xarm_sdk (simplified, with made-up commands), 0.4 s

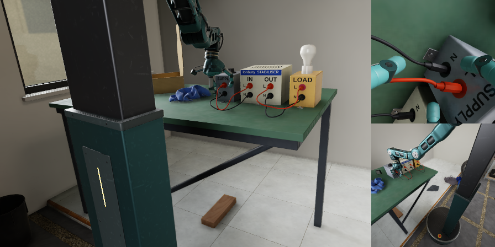R 600 205 80, 45 4 -89, 88 10 46, 77, tips 0 -47 153, 40 23 152, -40 23 153. Base. Camera -435 -523 305, 70 65 -30, 66 -74 -8
arm.set_servo_cartesian([600.5, 205.3, 79.6, 152.8, 0.6, 96.3])
arm.set_gripper_position(440)
arm.move_thumb(0.0, -46.6, 152.6)
arm.move_index(40.2, 23.2, 152.5)
arm.move_middle(-40.4, 23.3, 152.6)
base.move(0.0, 0.0, 0.0)

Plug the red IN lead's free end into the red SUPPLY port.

arm.set_servo_cartesian([598.7, 205.2, 86.5, 151.7, 0.5, 96.3])
arm.set_gripper_position(439)
arm.move_thumb(0.0, -47.0, 152.4)
arm.move_index(40.5, 22.8, 152.5)
arm.move_middle(-40.4, 22.8, 152.6)
base.move(0.1, 0.0, 0.0)
